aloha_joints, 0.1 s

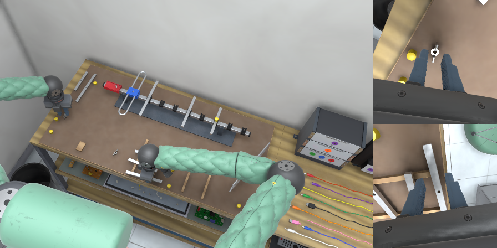R joints 79 13 -113 113 -112 71 1, 507 133 55, 0 0 -100, -97 -26 0, 32. L joints 84 85 -116 106 79 -59 56, 560 646 54, 0 0 -100, 53 -85 0, 22. Torso joints 845. Camera 48 -202 1455, 47 21 -86, 50 -86 7
[1.467, 1.486, -2.032, 1.849, 1.377, -1.026, 0.980, 0.20, 1.379, 0.233, -1.975, 1.980, -1.948, 1.243, 0.015, 0.29, 0.845]

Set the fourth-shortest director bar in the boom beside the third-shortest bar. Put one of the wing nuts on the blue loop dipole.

[1.455, 1.478, -2.035, 1.841, 1.376, -1.011, 0.991, 0.20, 1.369, 0.232, -1.981, 1.972, -1.959, 1.237, 0.014, 0.29, 0.845]
